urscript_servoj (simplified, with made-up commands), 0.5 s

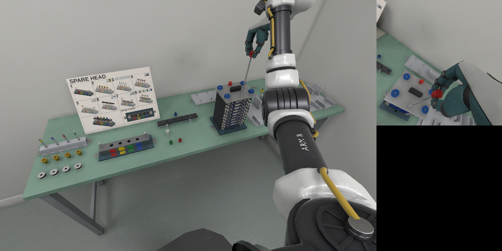R joints 69 43 65 31 -100 -10, 540 -577 435, 0 1 -100, 99 -17 0, 11, tips 14 33 124, 24 59 126, 6 60 125, -10 43 58, -21 41 52. Torso joints 413. Base. Head -28 45. Camera 68 -44 713, 62 -33 -71, -47 -88 0
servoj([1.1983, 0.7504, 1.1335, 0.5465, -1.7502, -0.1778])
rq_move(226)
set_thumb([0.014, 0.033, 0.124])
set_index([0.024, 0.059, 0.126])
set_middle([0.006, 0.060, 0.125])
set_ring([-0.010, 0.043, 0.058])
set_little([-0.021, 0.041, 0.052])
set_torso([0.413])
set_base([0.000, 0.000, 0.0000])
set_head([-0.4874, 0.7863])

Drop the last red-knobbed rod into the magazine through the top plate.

servoj([0.9366, 0.8162, 1.2553, 0.6849, -1.6130, -0.0941])
rq_move(255)
set_thumb([0.016, 0.040, 0.122])
set_index([0.023, 0.054, 0.124])
set_middle([0.006, 0.057, 0.124])
set_ring([-0.010, 0.043, 0.057])
set_base([0.000, 0.000, -0.0002])
